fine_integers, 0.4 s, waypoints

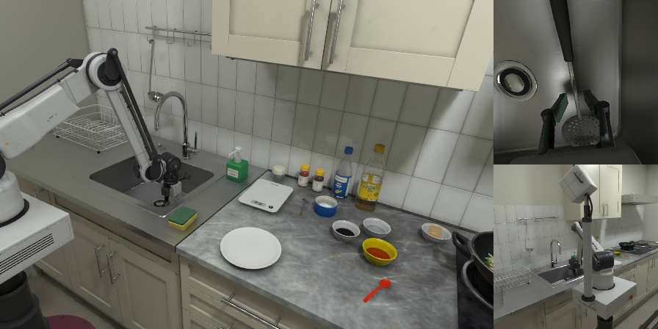R 605 -211 717, 0 0 -100, -5 -100 0, 34. Base. Camera -351 -1033 1571, 81 39 -44, 46 -89 6
60537,-21070,71694,-31393,854,-31,3424,0,0,0

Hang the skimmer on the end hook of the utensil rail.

60539,-21086,69394,-31393,842,-26,3506,-7,-1,0
